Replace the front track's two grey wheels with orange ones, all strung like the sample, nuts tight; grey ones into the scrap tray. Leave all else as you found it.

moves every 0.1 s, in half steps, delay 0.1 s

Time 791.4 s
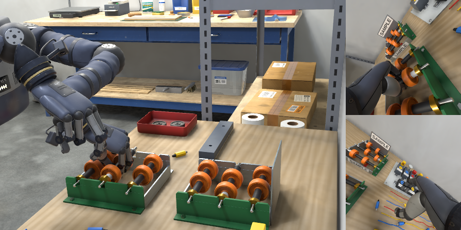C520 R454585434500600500591500458053t515513624i524581625m506581625r490540566l479539560e361554408 L461625490507596527402501520000t516457622i524448626m507451623r490457556l478459551e451571561

L500506500497500501500
hold
L499504502
hold
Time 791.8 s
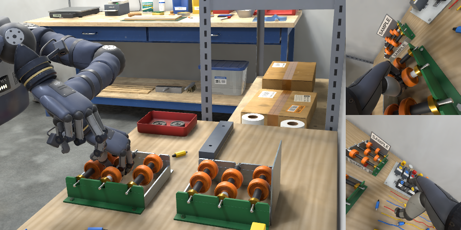C520 R454585434500600500591500458053t515513624i524581625m506581625r490540566l479539560e361554408 L461627490506596526402501520000t516457622i524448626m507451624r490457556l478459551e451572562

hold
L498500499
hold
hold
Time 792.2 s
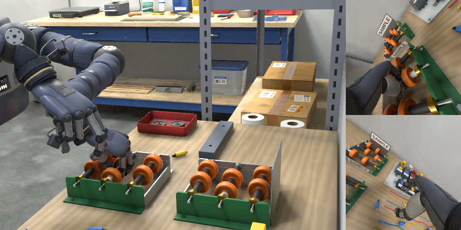C520 R454585434500600500591500458053t515513624i524581625m506581625r490540566l479539560e361554408 L461627490506596526402501520000t516457622i524448626m507451624r490457556l478459551e451572562

hold
Lt501485494m499506497
Lt501493497i499505498m499503498
L499500502t500501500i500499500m501500500
Lt500502500i500498500m500498500
Lt500502500i500497500m500497500
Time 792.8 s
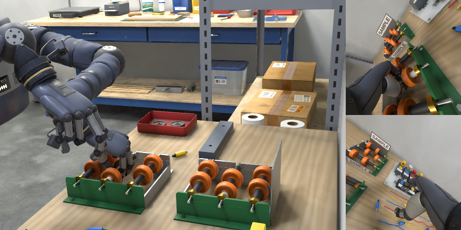C520 R454585434500600500591500458053t515513624i524581625m506581625r490540566l479539560e361554408 L461627490506596526402501520000t516458623i524447626m507450624r490457556l478459551e451572562

Lt499503500i500497500m500496500
Lt499510501i499489500m500489500r500502502l500501501
Lt499512502i500488500m500485501r500502504l501503503
Lm500489501r500500506l501502505
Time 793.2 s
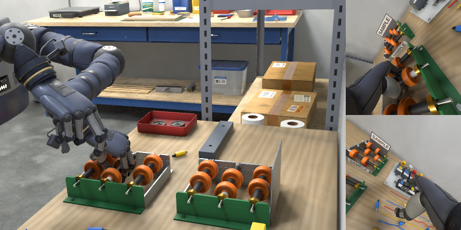C520 R454585435500600500591500458053t515513624i524581625m506581625r490540566l479539560e361554408 L461627490506596526402501520010t515465623i523439626m507441624r490458557l478459552e451572562

Lr500501506
Lt500502500r500500503l500500502
Lt500502500r500500503l500500502
Lm499499501r500500503
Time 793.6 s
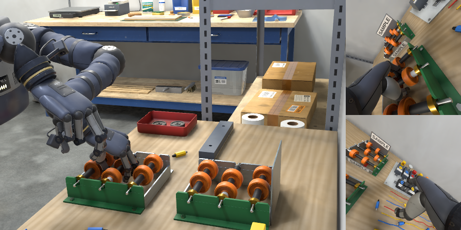C520 R454585435500600500591500458053t515513624i524581625m506581625r490540566l479539560e361554408 L461627490506596526402501520024t515472624i524433626m507433625r490459563l478461556e451572562

Lr500501505l501500502
hold
L500500500497506503500l500500502e502512510
L499498497489516504500l500500501
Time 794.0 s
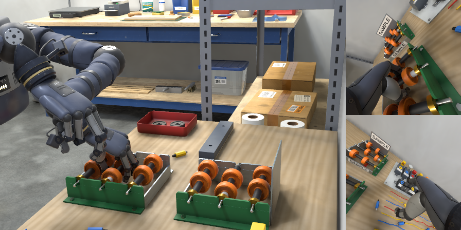C520 R454585434500600500591500458053t515513624i524581625m506581625r490540566l479539560e361554408 L461627490506596526402501521026t515473624i524433626m506433626r490460567l479461559e451572562

L499490497487520505500
L501478498489514504500
L501460498493508501500r500500499
L499444497e507464503
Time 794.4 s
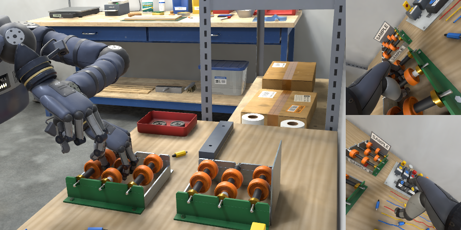C520 R454585435500600500591500458053t515513624i524581625m506581625r490540566l479539560e361554408 L461624489506598517405500532026t515473624i524433626m506433626r490460568l479461560e453573568

L500430511
L500422526497498501500r500500499e515442522
Re498502499 L503422554495496502500e523424552
L501422581492496503500e526436579
